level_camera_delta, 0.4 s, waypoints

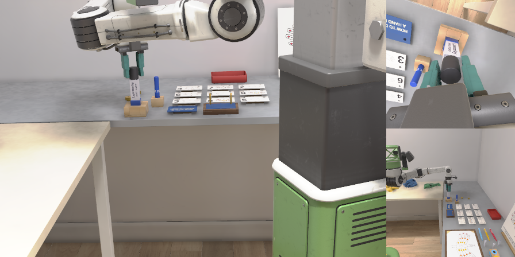R -204 371 1647, 0 100 0, -90 0 -43, 37. Base. Camera 509, -1 33 95, 100 4 0

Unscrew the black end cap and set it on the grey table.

R500500500500500500463
